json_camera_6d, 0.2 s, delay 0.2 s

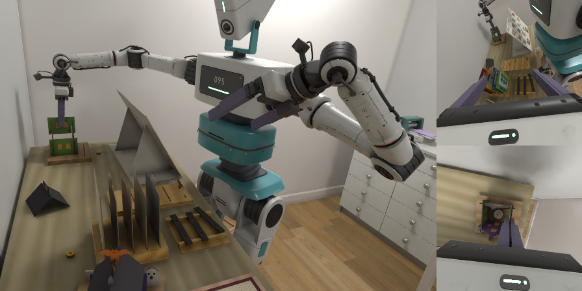R -674 -94 1310, -17 93 32, -46 -36 81, 2. L 42 -60 715, -65 32 68, 74 10 66, 128. Base. Camera 1398, 10 -93 -36
{"right": {"position": [-0.674, -0.094, 1.310], "rotation": [-0.873, 0.010, -0.488, -0.458, -0.362, 0.812], "gripper": 0.002}, "left": {"position": [0.042, -0.060, 0.715], "rotation": [-0.142, -0.941, 0.308, 0.743, 0.105, 0.661], "gripper": 0.128}, "base": [0.000, 0.000, 0.000]}

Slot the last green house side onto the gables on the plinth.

{"right": {"position": [-0.677, -0.067, 1.320], "rotation": [-0.875, 0.006, -0.483, -0.452, -0.362, 0.815], "gripper": 0.000}, "left": {"position": [0.042, -0.060, 0.715], "rotation": [-0.142, -0.941, 0.308, 0.743, 0.105, 0.661], "gripper": 0.128}, "base": [0.000, 0.000, 0.000]}
